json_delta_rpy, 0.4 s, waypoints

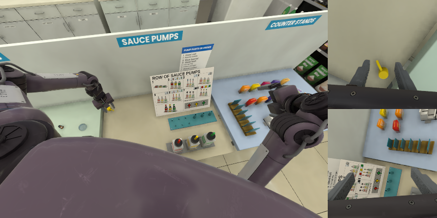R 494 -288 1192, 64 0 -77, -58 -65 -49, 110. L 396 513 866, 0 -1 -100, -82 58 0, 48. Base. Camera 118 23 1583, 48 15 -87, 31 -95 0

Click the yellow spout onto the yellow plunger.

{"right": {"position": {"x": -0.1, "y": -0.2, "z": 0.0}}, "left": {"position": {"x": 26.5, "y": 56.1, "z": -35.4}, "rotation": {"roll": 0.4, "pitch": -0.2, "yaw": 26.0}}, "base": {"forward": -0.1, "left": 0.0, "turn_left": 0.0}}
